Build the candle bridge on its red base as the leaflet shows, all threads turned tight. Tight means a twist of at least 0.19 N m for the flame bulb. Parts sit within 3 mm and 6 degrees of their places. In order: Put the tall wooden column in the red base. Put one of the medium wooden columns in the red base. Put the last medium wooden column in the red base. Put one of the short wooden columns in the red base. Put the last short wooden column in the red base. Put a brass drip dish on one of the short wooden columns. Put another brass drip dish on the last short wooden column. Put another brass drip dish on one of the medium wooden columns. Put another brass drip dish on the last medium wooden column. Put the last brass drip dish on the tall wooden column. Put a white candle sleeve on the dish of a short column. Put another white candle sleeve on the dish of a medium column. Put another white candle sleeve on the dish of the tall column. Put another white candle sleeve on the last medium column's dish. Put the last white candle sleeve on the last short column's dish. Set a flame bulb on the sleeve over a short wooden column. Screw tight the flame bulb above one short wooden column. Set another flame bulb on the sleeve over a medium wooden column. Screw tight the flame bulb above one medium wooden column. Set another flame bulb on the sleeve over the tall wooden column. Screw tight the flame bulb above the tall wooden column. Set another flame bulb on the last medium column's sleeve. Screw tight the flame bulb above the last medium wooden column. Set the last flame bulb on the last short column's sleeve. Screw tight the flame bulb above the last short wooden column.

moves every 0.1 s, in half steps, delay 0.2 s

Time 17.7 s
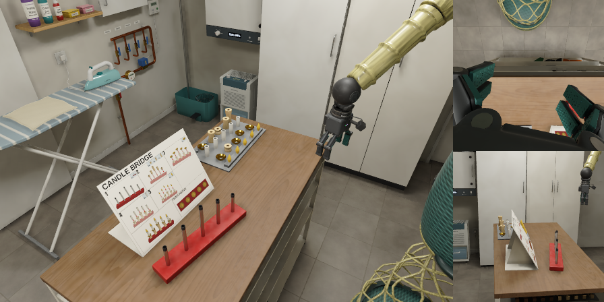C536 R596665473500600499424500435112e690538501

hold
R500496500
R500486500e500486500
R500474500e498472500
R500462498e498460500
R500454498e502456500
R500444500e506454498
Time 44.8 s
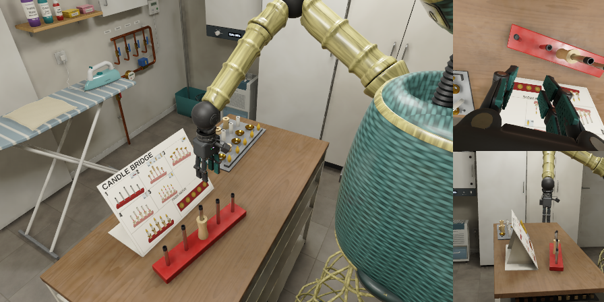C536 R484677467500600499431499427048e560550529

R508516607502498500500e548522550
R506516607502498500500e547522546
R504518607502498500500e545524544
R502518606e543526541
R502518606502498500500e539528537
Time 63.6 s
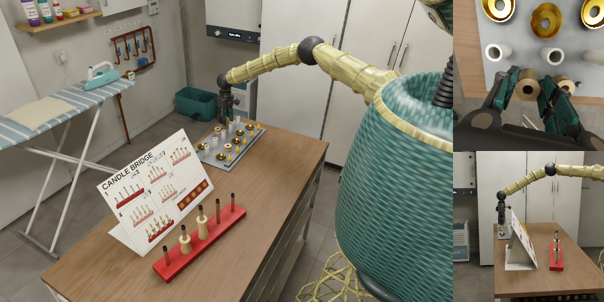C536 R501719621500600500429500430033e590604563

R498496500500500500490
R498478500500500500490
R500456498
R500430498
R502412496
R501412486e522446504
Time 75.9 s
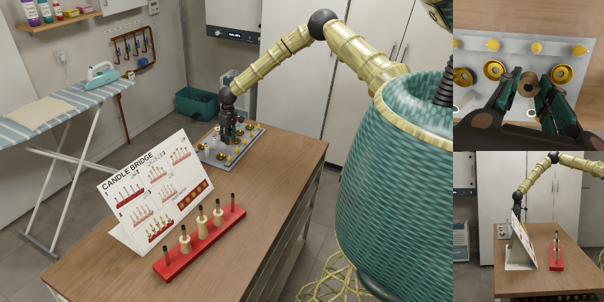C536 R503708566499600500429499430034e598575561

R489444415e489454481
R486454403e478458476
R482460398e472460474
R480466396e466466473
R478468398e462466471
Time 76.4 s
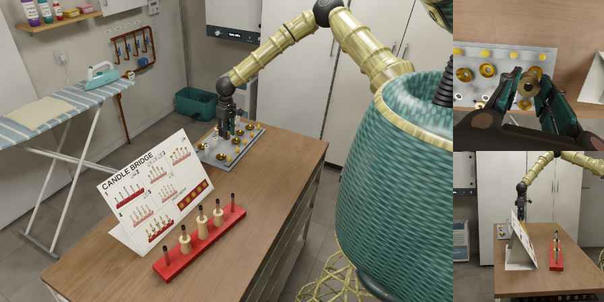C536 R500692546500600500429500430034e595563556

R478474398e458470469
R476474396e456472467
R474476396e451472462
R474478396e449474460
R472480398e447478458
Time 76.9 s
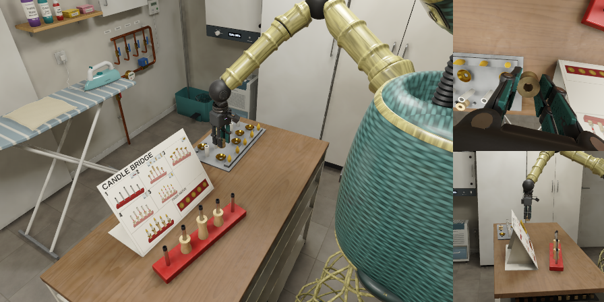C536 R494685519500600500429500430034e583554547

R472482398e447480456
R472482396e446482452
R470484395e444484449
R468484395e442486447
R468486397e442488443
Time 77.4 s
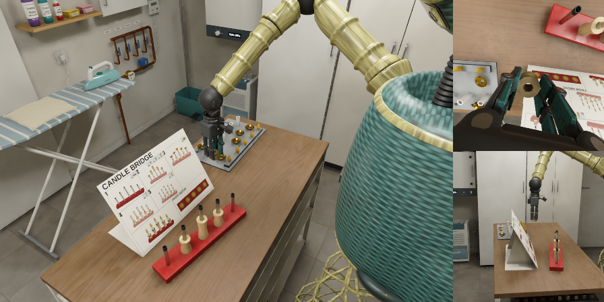C536 R486680491500600500429500430034e568548534

R466488399e444492444
R466490397e443496439
R464492397e443498437
R464494397e445500436
R462494399e447504436
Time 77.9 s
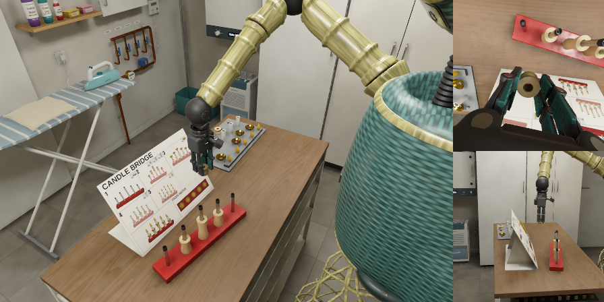C536 R476676463501600500429501430034e551546517

R462496397e447506434
R462500401e447510432
R460502399e447512428
R458506400e449518428
R458510400e451524428
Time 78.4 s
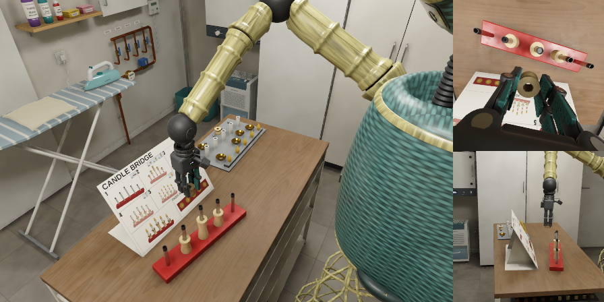C536 R466676436501600500429501430034e536548498

R457516402e452530426
R455522406e454534426
R456536416e455542430
R463546429e461546439
R477548456e471540460
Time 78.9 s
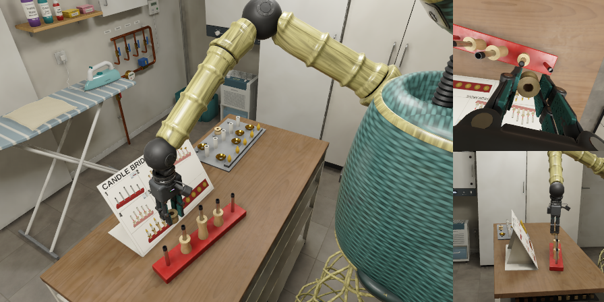C536 R453680410501600500429501430034e523557478

R489540481e484528479
R496522498e494512494
R500506502500500502500e498504500
hold
hold
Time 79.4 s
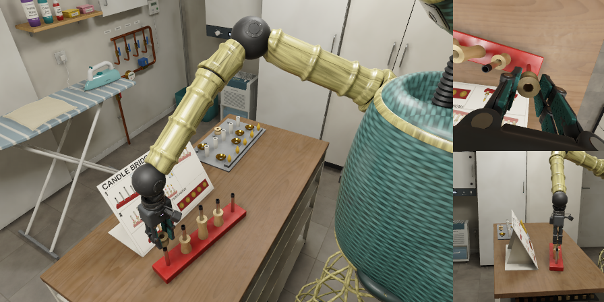C536 R449689402500600500429500430034e518564472

hold
hold
hold
R500500502
hold
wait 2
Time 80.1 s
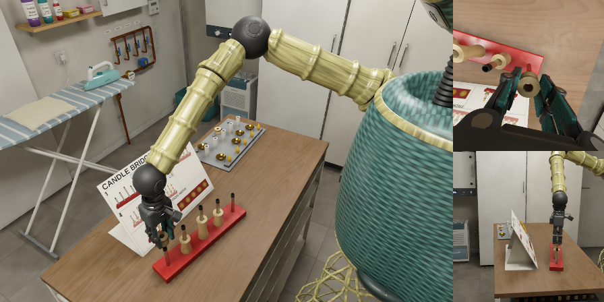C536 R449689402500600500429500430034e518564473

R504514496
R506526494
R504528494
R500522498
R500524500
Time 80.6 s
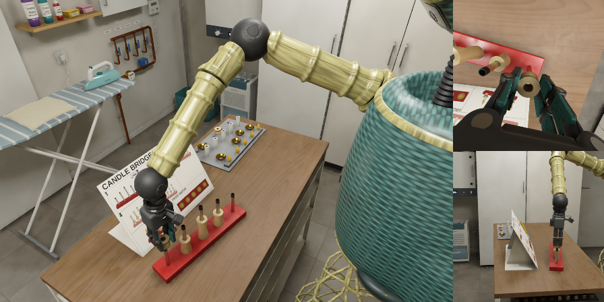C536 R450693402500600500429500430034e517565472

R500534500e492526499
R500552500
R500568500
R500572498e483548489
R502570500500500500500
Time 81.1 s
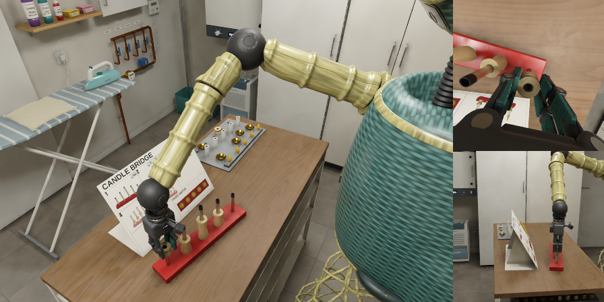C536 R449706402500600500429500430034e514573469

R500554500
R502538500
R502518498
hold
R500500500
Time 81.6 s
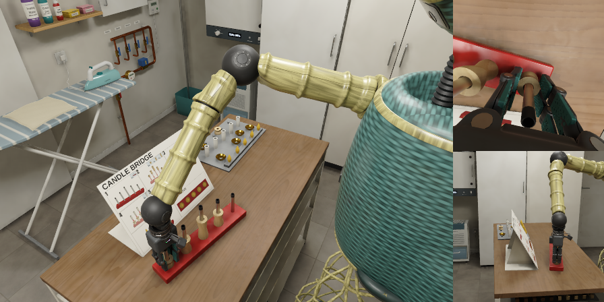C536 R449718401500600500429500430034e511582467

hold
R500500500500500500514
hold
hold
hold
R500496500
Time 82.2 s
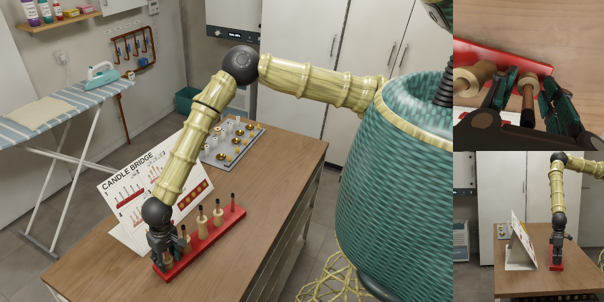C536 R449719401500600500429500430048e511582467

R500480500
R500458500e509474513
R500430500e515458519
R502410500e521442520
R502398504e525434520
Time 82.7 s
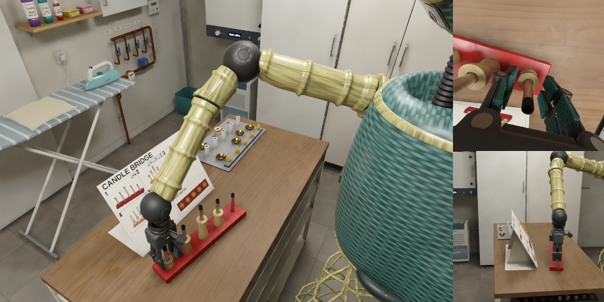C536 R449710401500600500429500430048e513577469

R507402511e528436524
R520414532e533436539
R534430557e542438557
R542446577e547446570
R547462588e548456576
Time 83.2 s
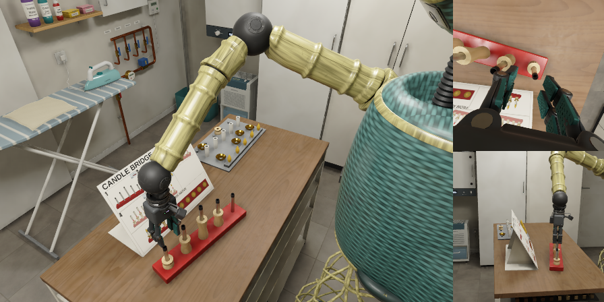C536 R453686408500600500429500430048e522558478

R547474594e550464578
R545482598e550470576
R542488602e552478576
R540490601e552482574
R538494601e553488572
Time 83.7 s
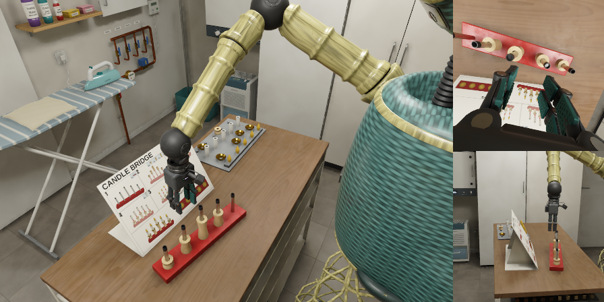C536 R466678433500600500429500430048e536548499

R536496603e555490570
R534498603e555494568
R534500603e557496567
R532500603e557500565
R530504605e557504563
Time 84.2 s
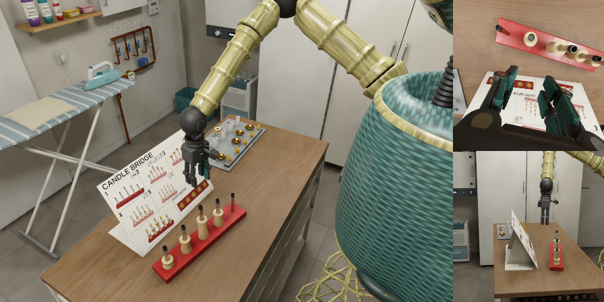C536 R475677458500600499429499430048e549546514

R526504604e557508561
R526506604e556510556
R524506604e556512554
R522508606e554516552
R520510604e552518548
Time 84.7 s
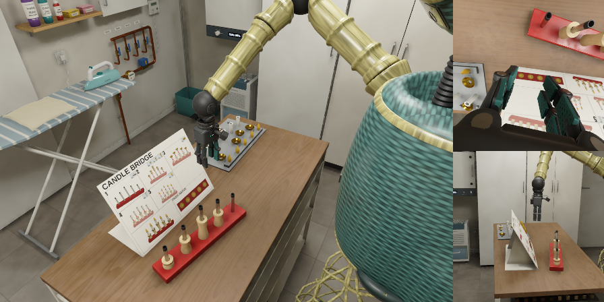C536 R484679489500600499429499430048e568548534

R520512604e551520544
R520512606e551522542
R518512606e547524540
R516512606e545526538
R512514605e540528533
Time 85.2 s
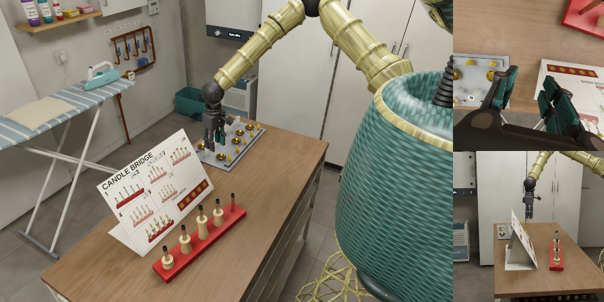C536 R490682517500600499429499430048e583554547

R510516605e538530531
R510516603e532528527
R510518603e526532524
R506520605e522536524
R504522605e516536521
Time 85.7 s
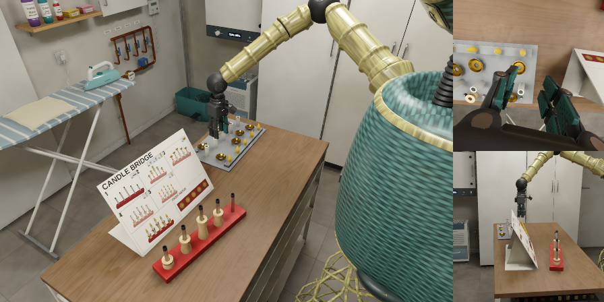C536 R493686546500600499429499430048e593563555

R504524603e511534517
R500524602e503538514
R498526602e501544514
R496528602502500500500e495550514
R494532600e487550509
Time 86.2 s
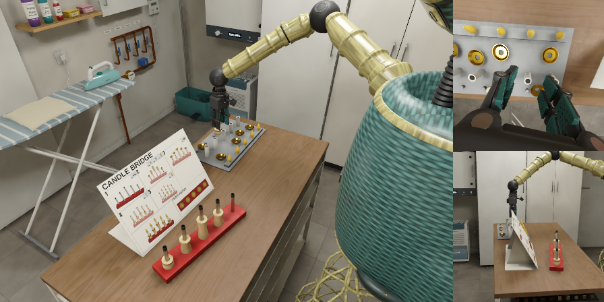C536 R494693575500600499429499430048e596574560

R490538598e478550504
R489544593e472562504
R488550583502500500500
R486556571
R486550545
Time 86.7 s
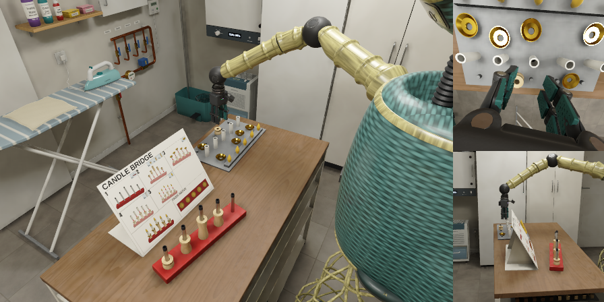C536 R492704601500600499429500430048e590590561

R492540519
R496520502
hold
hold
hold
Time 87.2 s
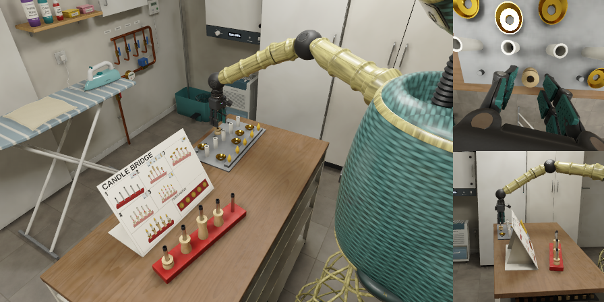C536 R491713608500600500429500430048e585598560

hold
hold
hold
R498496496
hold
hold
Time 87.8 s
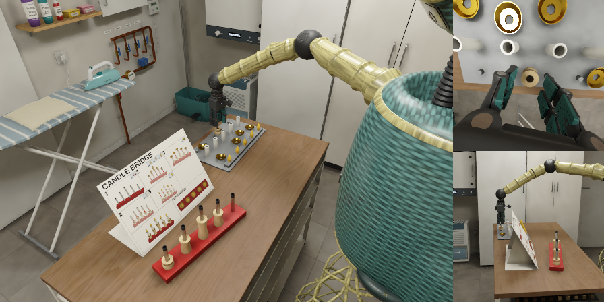C536 R491713607500600500429500430048e585598560

hold
R498510498
R498524498
R496538498
R496544498e488532497
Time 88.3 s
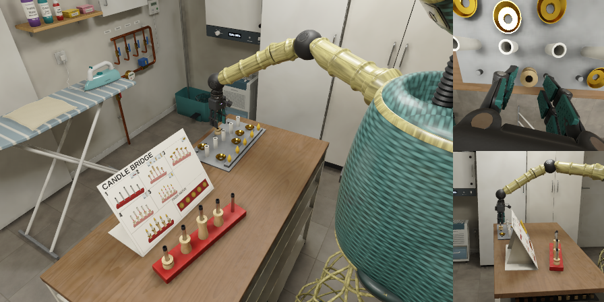C536 R490715607500600500429500430048e584599560

R498538498e494532500
R500526498
R500512500
hold
hold
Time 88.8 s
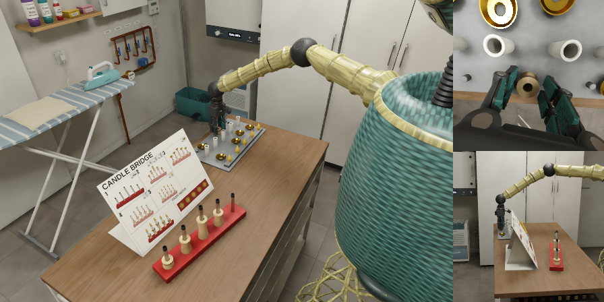C536 R490724607500600500429500430048e582605560

hold
R500498498500500500460
R500498498500500500460
R498498498500500500460
R500500498500500500466
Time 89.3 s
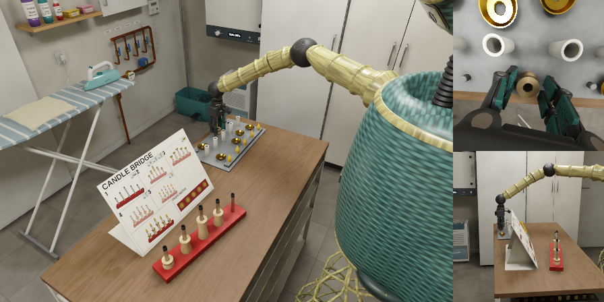C536 R490724607500600500429500430034e582605560

R500496498
R500478500
R500456498
R500424494
R501404486e528438506
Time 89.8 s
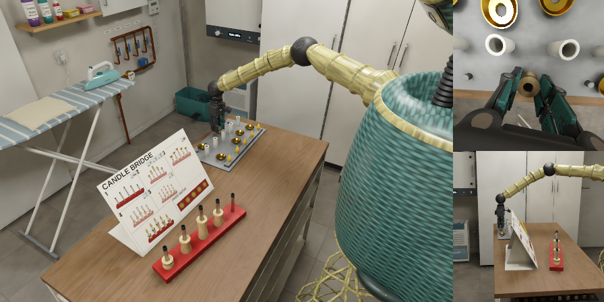C536 R490720607500600500429500430033e583602560

R504398470e536432507
R506406450
R508418428
R511432413
R514448401e530440496
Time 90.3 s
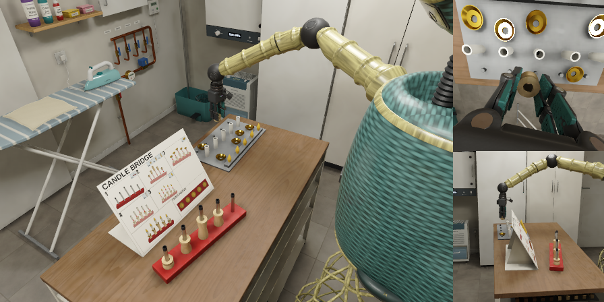C536 R491695597499600500429500430033e592583561

R512460395e525448494
R512472393e517454491
R513478391e511458491
R513482387e505460488
R513486387e499464486
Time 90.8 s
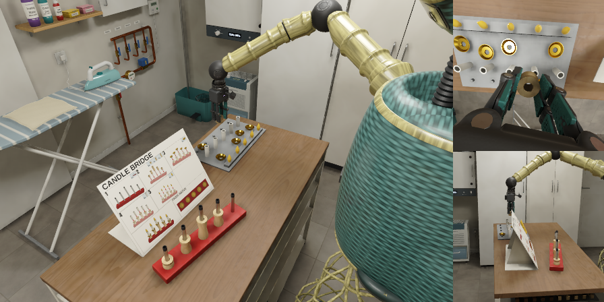C536 R494685569500600500429500430033e598568559

R513490387e495466484
R513492387e489464481
R515496387e483468481
R513496389e479472480
R513498387e474472476
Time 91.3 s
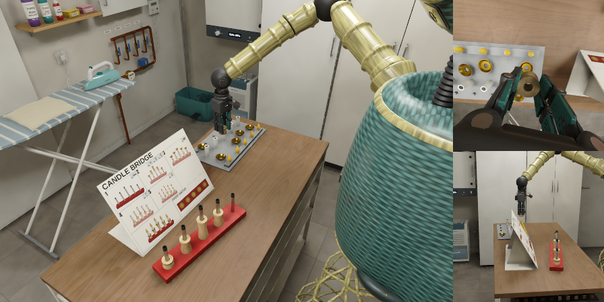C536 R497682540500600500429500430033e596558554

R513498389e470472474
R513500387e466474471
R513500387e462476469
R515502389e457476465
R513502389e453476462
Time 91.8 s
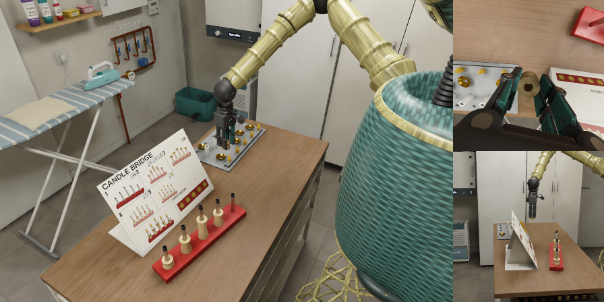C536 R501682509500600500429500430033e587550546

R513504389e449478458
R513506389e445480454
R513508389e444482451
R513510391e440486447
R514514395e438490443
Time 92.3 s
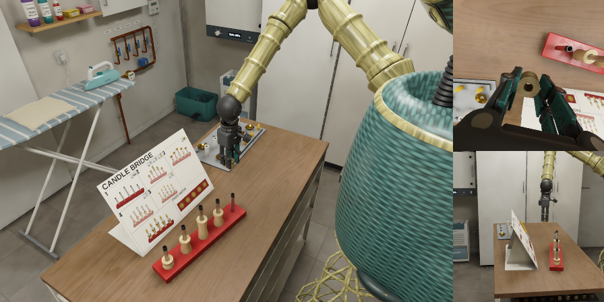C536 R504684480500600500429501430033e572544534

R511518405e440494445
R507522430e451504458
R503524458e466510475
R503516482e485508491
R502506496e496502498
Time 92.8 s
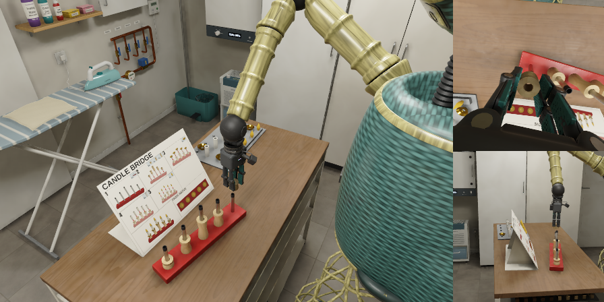C536 R506689458501600500429501430033e557543521

R502500500500500502500e502500502
hold
hold
hold
hold
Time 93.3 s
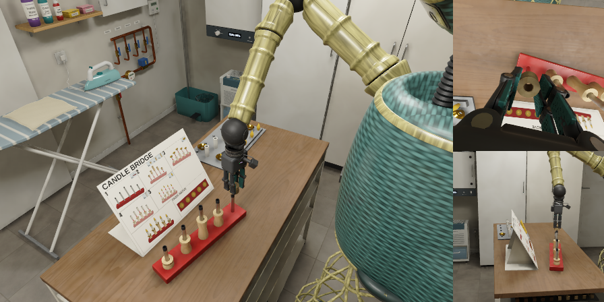C536 R506690457500600500429500430033e557543521

R500500500
R500500502
hold
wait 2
R496512502
R492524503500500498500
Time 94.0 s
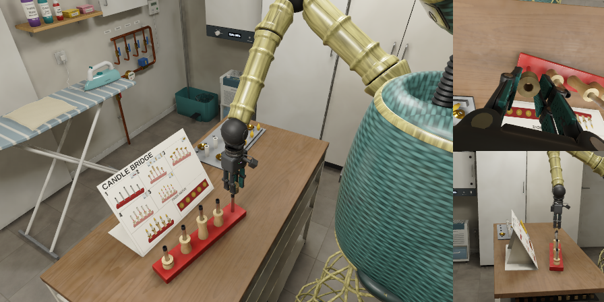C536 R506690458500600500429500430033e557544521

R494526504
R496520502
R500524500
R502534500e482524499
R500552500e472536498
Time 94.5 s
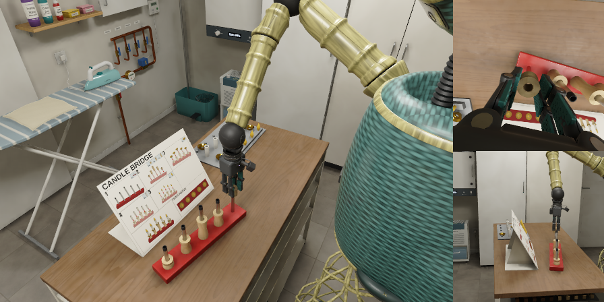C536 R505695459501600500429501430033e553547520

R500568500e464542493
R500574500e461548489
R500570498
R500554498
R500538500
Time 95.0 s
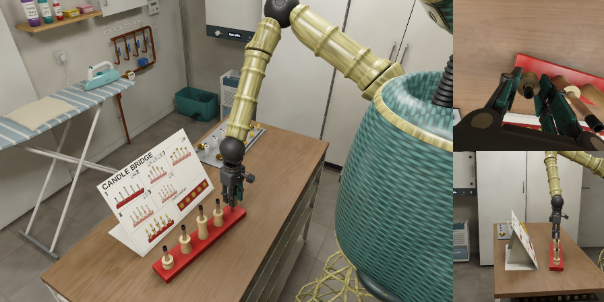C536 R505711459501600500429501430033e544559518

R500518500
hold
hold
hold
R500500500500500500515
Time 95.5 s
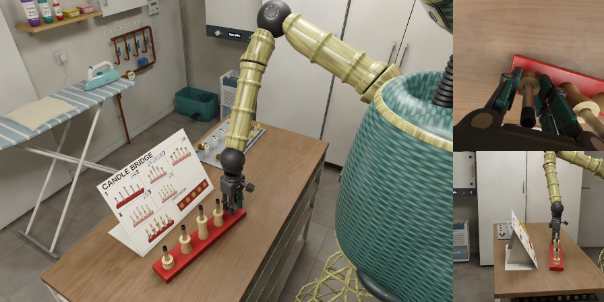C536 R505718459501600500429501430033e541562517

hold
hold
hold
R500488500
R500468500e517480509
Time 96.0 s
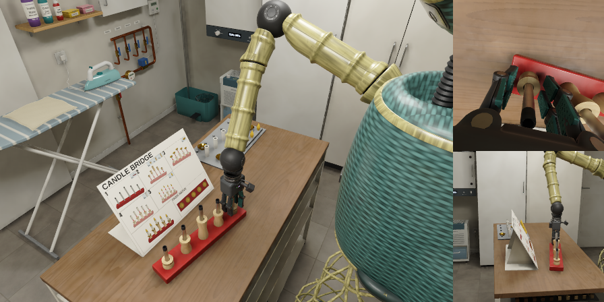C536 R505718459501600500429501430049e541562517

R500442498e531462514
R502418498e543446515
R500406502e551438516
R500408504e553442516
R496424524e556458526
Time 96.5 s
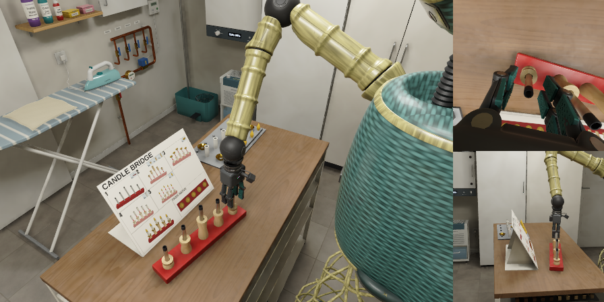C536 R505701459500600500429500430049e550551520

R492448554e559478543
R486470583e562498557
R484490601500498500500e558512559
R484502607e554520556
R484508607500498500500e550526554
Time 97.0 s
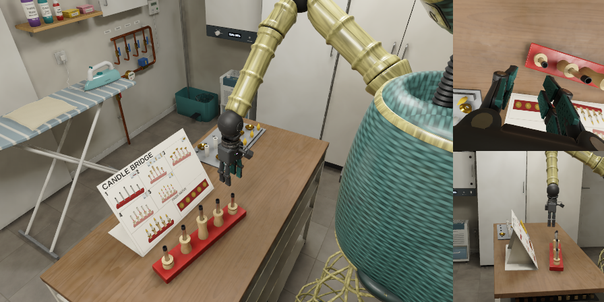C536 R503689475500600500429500429049e566546531

R482510607e544528550
R484514607e539530543
R484516605502498500500e535532539
R484518605e533534537
R484518607502498500500e531534535
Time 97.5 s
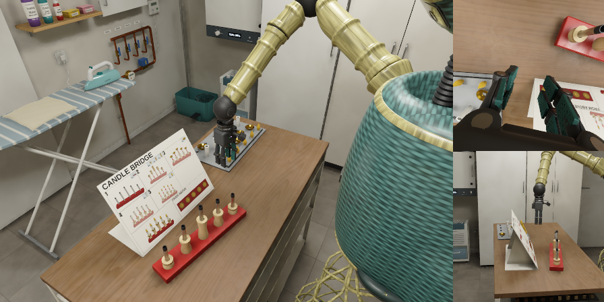C536 R499692504501600499431500428049e578554544

R484522605e526536530
R484524605e522538528
R484524603502498502500e518538525
R484528599e514540523
R485532593502498500500e507544519
